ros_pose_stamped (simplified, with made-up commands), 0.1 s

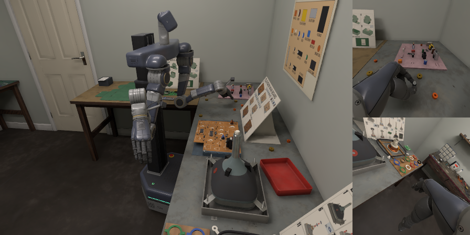R 201 -602 919, 0 0 -100, 50 -86 0, 96, tips 15 -12 123, 21 106 124, 4 106 125, -13 107 122, -28 104 102. L 406 348 810, 53 33 -78, 45 -89 -7, 1, tips 15 -36 124, 16 -59 125, 7 -44 67, -10 -42 59, -22 -40 53. Base. Camera 607 -1210 1443, -36 81 -46, 93 37 -6
right_pose: {position: {x: 0.2009, y: -0.6016, z: 0.9189}, orientation: {x: -0.966, y: -0.260, z: -0.001, w: 0.001}}
right_gripper: {position: 0.0960}
right_thumb: {thumb_x: 0.0150, thumb_y: -0.0120, thumb_z: 0.1231}
right_index: {index_x: 0.0211, index_y: 0.1056, index_z: 0.1242}
right_middle: {middle_x: 0.0040, middle_y: 0.1063, middle_z: 0.1253}
right_ring: {ring_x: -0.0125, ring_y: 0.1067, ring_z: 0.1216}
right_little: {little_x: -0.0281, little_y: 0.1044, little_z: 0.1022}
left_pose: {position: {x: 0.4059, y: 0.3478, z: 0.8096}, orientation: {x: -0.921, y: -0.207, z: -0.312, w: 0.110}}
left_gripper: {position: 0.0012}
left_thumb: {thumb_x: 0.0153, thumb_y: -0.0355, thumb_z: 0.1239}
left_index: {index_x: 0.0158, index_y: -0.0592, index_z: 0.1253}
left_middle: {middle_x: 0.0066, middle_y: -0.0442, middle_z: 0.0667}
left_ring: {ring_x: -0.0098, ring_y: -0.0416, ring_z: 0.0590}
left_little: {little_x: -0.0219, little_y: -0.0402, little_z: 0.0535}
base: {forward: 0.0000, left: 0.0000, turn_left: 0.000}

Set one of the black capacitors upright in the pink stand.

right_pose: {position: {x: 0.2009, y: -0.6018, z: 0.9184}, orientation: {x: -0.966, y: -0.260, z: -0.001, w: 0.000}}
left_pose: {position: {x: 0.4071, y: 0.3772, z: 0.8080}, orientation: {x: -0.927, y: -0.184, z: -0.311, w: 0.102}}
left_gripper: {position: 0.0000}
left_thumb: {thumb_x: 0.0157, thumb_y: -0.0410, thumb_z: 0.1222}
left_index: {index_x: 0.0166, index_y: -0.0544, index_z: 0.1239}
left_middle: {middle_x: 0.0066, middle_y: -0.0441, middle_z: 0.0667}
left_ring: {ring_x: -0.0099, ring_y: -0.0416, ring_z: 0.0591}
left_little: {little_x: -0.0216, little_y: -0.0402, little_z: 0.0535}
base: {forward: -0.0001, left: -0.0002, turn_left: 0.000}
